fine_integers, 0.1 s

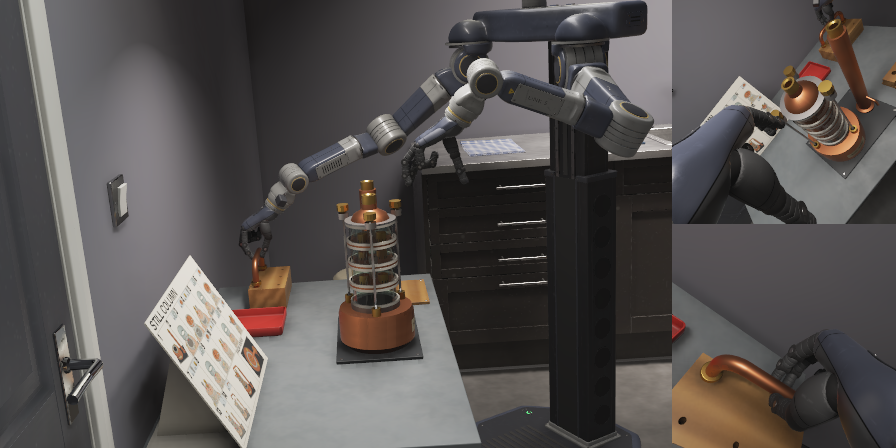R 679 -428 125, 3 -2 -100, 87 -49 3, 12, tips 15 33 123, 24 60 125, 6 60 124, -10 40 63, -21 40 56. L 514 228 401, 0 0 -100, -64 77 0, 96, tips 15 12 123, 24 -106 124, 6 -106 125, -10 -41 66, -21 -39 60. Base. Camera 1499 1659 753, -44 -86 -24, -88 47 -8
67873,-42846,12458,26886,15661,234,1200,1548,3305,12310,2385,5994,12503,624,6018,12436,-987,3994,6261,-2091,3950,5620,51403,22818,40134,10681,-29520,-7,9600,1545,1218,12305,2388,-10636,12408,591,-10587,12542,-1026,-4057,6589,-2120,-3888,5966,0,0,0

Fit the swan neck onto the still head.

67647,-42488,15913,26878,15667,239,0,1847,6006,11211,2132,4499,11906,547,4790,11822,-989,3997,5987,-2072,3997,5460,51359,22835,40152,10685,-29532,-9,9600,1540,1206,12241,2386,-10667,12370,587,-10570,12534,-1036,-4059,6532,-2087,-3924,5962,7,4,-2
